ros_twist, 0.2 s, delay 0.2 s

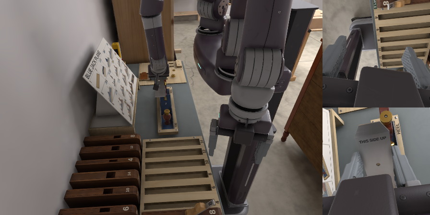R 305 -168 185, 2 -69 -73, -100 -1 -1, 49. L 132 445 322, 0 -1 -100, 96 -28 0, 94. Base. Camera 296 759 716, 1 -79 -62, -100 3 -5

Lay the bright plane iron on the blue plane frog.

right_twist: {linear: {x: -0.046, y: 0.075, z: -0.078}, angular: {x: 0.00, y: 0.00, z: 0.00}}
right_gripper: {position: 0.039}
left_twist: {linear: {x: -0.002, y: 0.000, z: 0.000}, angular: {x: 0.00, y: 0.00, z: 0.00}}
left_gripper: {position: 0.094}
cmd_vel: {linear: {x: 0.000, y: 0.000}, angular: {z: 0.00}}
